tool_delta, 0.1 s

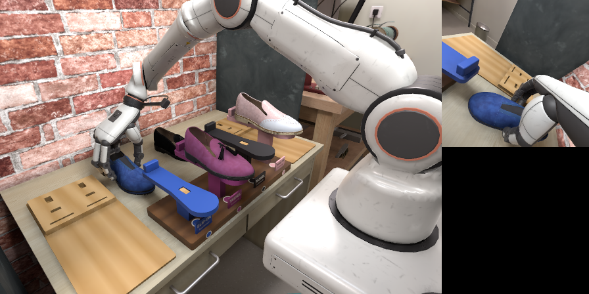R -305 450 692, 1 100 1, -70 1 -72, 64, tips 21 22 177, 34 111 178, 9 104 179, -14 57 94, -30 56 84. Base. Camera 495, 0 48 88, 100 0 0

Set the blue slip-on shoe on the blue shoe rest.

R500500500500500500481t502524496i499488498m500491496r500500496l500500496 B500500500
